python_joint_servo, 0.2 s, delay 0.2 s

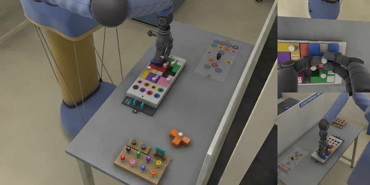R joints 107 14 -111 123 -64 5 97, 542 72 905, -3 6 -100, -17 98 6, 3, tips 0 -17 158, 15 9 160, -15 9 159. Torso joints 674. Base. Camera 1201 -902 1916, -43 52 -74, 76 65 1
arm.servo_j([1.862, 0.247, -1.938, 2.150, -1.115, 0.085, 1.695])
arm.gripper.move(0.003)
arm.move_thumb(0.000, -0.017, 0.158)
arm.move_index(0.015, 0.009, 0.160)
arm.move_middle(-0.015, 0.009, 0.159)
torso.move(0.674)
base.move(0.000, 0.000, 0.000)

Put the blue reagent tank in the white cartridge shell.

arm.servo_j([1.849, 0.242, -1.959, 2.145, -1.100, 0.064, 1.690])
arm.gripper.move(0.000)
arm.move_thumb(0.000, -0.010, 0.154)
arm.move_index(0.015, 0.003, 0.156)
arm.move_middle(-0.015, 0.002, 0.156)
torso.move(0.673)
